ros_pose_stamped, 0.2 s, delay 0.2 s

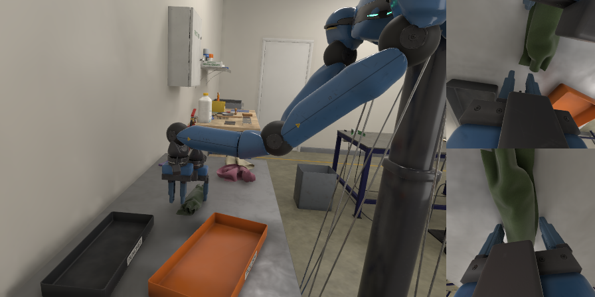R 587 -111 18, 0 1 -100, 100 -2 0, 77. L 625 21 63, 0 0 -100, -100 2 0, 26. Base. Camera 442 892 469, 4 -97 -24, -100 -6 5
right_pose: {position: {x: 0.5875, y: -0.1113, z: 0.0178}, orientation: {x: -0.716, y: -0.698, z: -0.003, w: 0.003}}
right_gripper: {position: 0.0765}
left_pose: {position: {x: 0.6250, y: 0.0205, z: 0.0630}, orientation: {x: 0.699, y: -0.715, z: -0.002, w: 0.000}}
left_gripper: {position: 0.0264}
base: {forward: 0.0000, left: 0.0000, turn_left: 0.000}

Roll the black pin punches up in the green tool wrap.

right_pose: {position: {x: 0.5849, y: -0.1106, z: 0.0174}, orientation: {x: -0.716, y: -0.698, z: -0.003, w: 0.003}}
right_gripper: {position: 0.0685}
left_pose: {position: {x: 0.6250, y: 0.0205, z: 0.0636}, orientation: {x: 0.699, y: -0.716, z: -0.002, w: 0.000}}
base: {forward: -0.0001, left: 0.0002, turn_left: 0.000}
